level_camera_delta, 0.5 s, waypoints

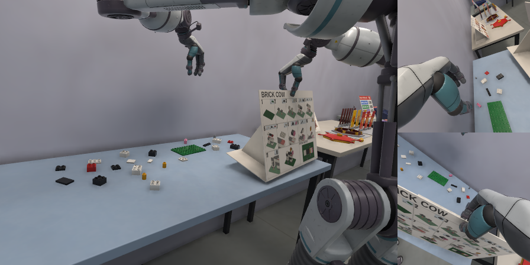R 416 54 1094, 14 98 -16, -64 22 74, 0, tips 23 51 150, 30 68 153, 6 70 153. L -22 -1 1229, 2 100 0, -50 1 -87, 57, tips 21 -19 153, 30 -96 155, 6 -96 154. Base. Camera 394, 2 24 97, 100 -9 0

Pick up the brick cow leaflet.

R498514503500500500500t502523489i499482492m500494497 L500500500500500500501t501501500i500500500m500500500 B500500500
